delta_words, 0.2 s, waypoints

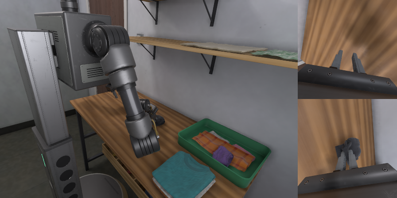R 66 544 885, 40 74 54, 55 -66 50, 10. L -214 485 1116, 26 93 26, -51 36 -78, 30. Base. Camera 585, 2 41 91, 100 -5 0

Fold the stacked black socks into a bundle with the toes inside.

R left 2 up 3 near 2 tipaway 0 open 14 L right 0
